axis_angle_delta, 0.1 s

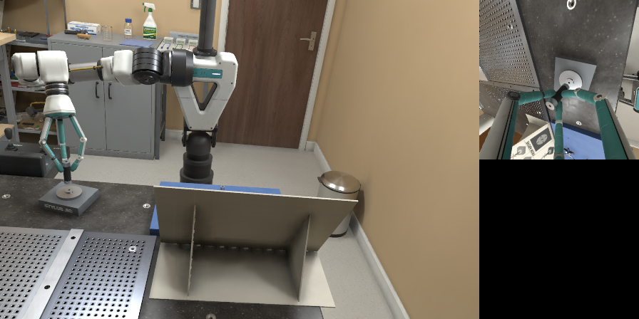R 436 -408 112, 48 15 -86, -68 69 -26, 16, tips 0 -15 198, 10 6 198, -14 7 199. Base. Camera 1461 -140 680, -87 19 -45, 15 98 11

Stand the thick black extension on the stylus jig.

position: -0.3 0.0 -0.3; rotation: 0.35 -0.94 0.00 5.5; gripper: 0.0; thumb: -0.1 0.9 -0.3; index: -0.1 -0.1 -0.1; middle: 1.0 -1.1 -0.5
base: 0.0 0.0 0.0
